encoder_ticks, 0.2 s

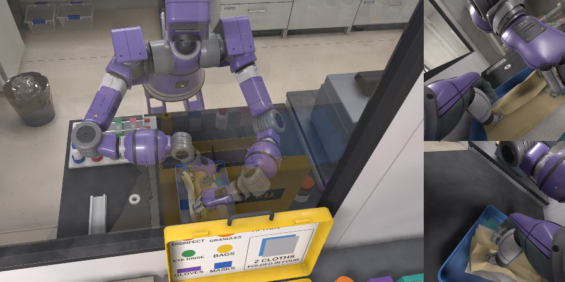R joints 103 39 -87 118 74 -64 -5, 406 -25 32, -2 -20 -98, 12 97 -20, 26, tips 15 26 124, 21 68 125, 4 68 125, -12 69 122. L joints 85 15 -46 70 89 -77 -62, 548 -42 53, -3 -25 -97, 12 96 -26, 28, tips 15 -26 125, 21 -68 125, 4 -68 125, -13 -69 122. Torso joints 340. Base. Camera 1152 -252 1169, -61 22 -76, 28 96 5
3217,2490,1064,3388,2891,1322,1994,26,15,26,124,21,68,125,4,68,125,-12,69,122,3014,2220,1528,2849,3066,1172,1339,28,15,-26,125,21,-68,125,4,-68,125,-13,-69,122,340,0,0,2048

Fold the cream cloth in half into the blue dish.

3219,2483,1060,3382,2890,1313,1997,26,15,26,124,21,68,125,4,68,125,-12,68,122,3017,2220,1526,2853,3062,1170,1346,27,15,-26,124,21,-69,126,4,-68,125,-13,-69,122,340,0,0,2048
